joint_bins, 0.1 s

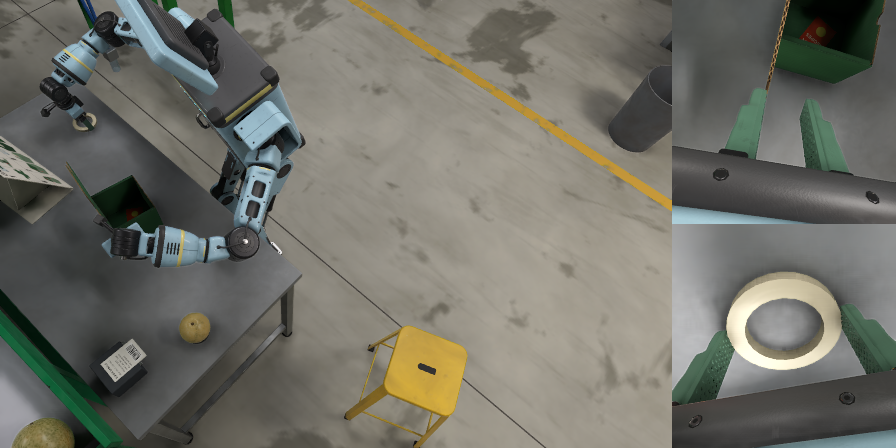R joints 71 67 -76 80 80 -79 2, 417 -518 20, -16 -4 -99, 19 -98 1, 90. L joints 86 45 -54 86 102 -88 -48, 537 208 277, 0 -58 -82, -100 -5 3, 30. Torso joints 480. Base. Camera 527 1043 1647, -35 -31 -88, -78 62 9

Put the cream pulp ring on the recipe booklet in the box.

132 132 130 134 129 122 130 200 128 128 128 128 128 128 128 70 128 128 128 128
